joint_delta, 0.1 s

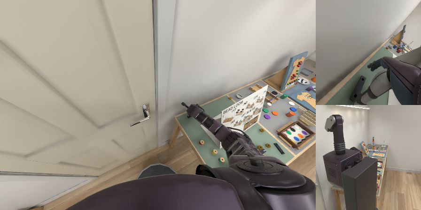R joints 22 38 -42 75 3 -66 102, 501 -335 50, 15 5 -99, 47 -88 2, 81, tips 12 -8 104, 20 86 105, 5 86 105, -8 34 56, -18 33 50. Torso joints 837. Base. Head -8 55. Camera 122 -13 747, 57 -8 -82, -14 -99 0

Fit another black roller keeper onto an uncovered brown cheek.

R499496499492496506502499t500499500m500500500l500500500 B500500500 E499500
